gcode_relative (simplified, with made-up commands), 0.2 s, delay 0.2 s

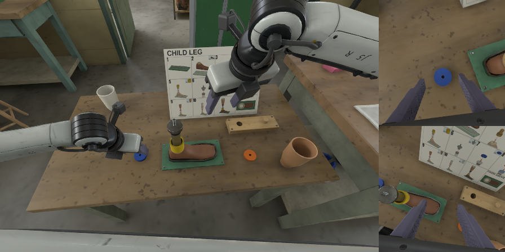R 464 -76 258, 33 8 -94, 36 -93 4, 66. L 411 212 68, 32 -1 -95, -4 -100 0, 72. Base. Head 2 53. Camera 144 3 577, 61 2 -79, 4 -100 0

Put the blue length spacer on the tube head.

T1 G91 G1 X6.6 Y-46.0 Z-25.3 A1.1 B-0.4 C-6.4 S66.4
T2 G91 G1 X0.2 Y-0.2 Z-0.5
